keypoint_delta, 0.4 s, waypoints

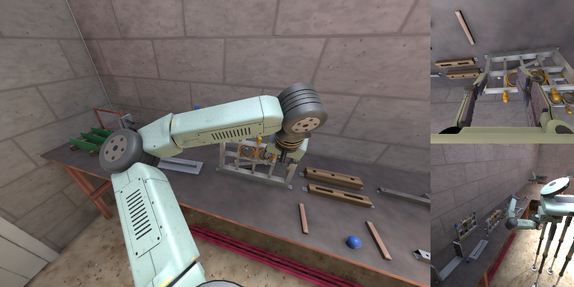R 209 311 355, 23 87 43, -89 1 46, 58. Base. Head 4 35. Camera 559, 0 57 82, 100 0 0

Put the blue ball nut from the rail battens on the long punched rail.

R589568429511501468531500498 B500500500
